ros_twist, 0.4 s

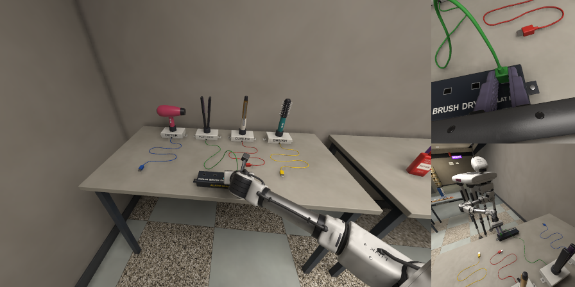R 676 -316 62, 72 -38 -58, -47 -88 0, 17. Base. Camera 252 -34 552, 77 -32 -55, -39 -92 0

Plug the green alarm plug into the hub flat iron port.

twist: {linear: {x: 0.004, y: -0.004, z: -0.031}, angular: {x: 0.00, y: 0.00, z: 0.00}}
gripper: {position: 0.000}
cmd_vel: {linear: {x: 0.000, y: 0.000}, angular: {z: 0.000}}
